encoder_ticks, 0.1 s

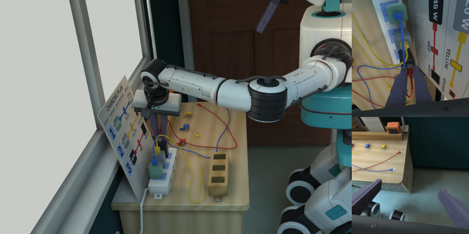R joints 120 81 -67 137 -65 95 -125, 326 -250 278, 46 23 -85, 19 -97 -16, 128. L joints 101 69 -95 85 111 -76 115, 527 363 119, 23 -38 -90, 96 21 15, 15. Torso joints 235. Camera 34 1361 709, 36 -82 -44, -93 -35 -10
3408,2968,1291,3602,1314,3126,625,128,3195,2836,966,3019,3315,1181,3359,15,235

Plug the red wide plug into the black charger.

3408,2967,1291,3602,1314,3126,626,128,3191,2836,964,3026,3313,1184,3365,0,235
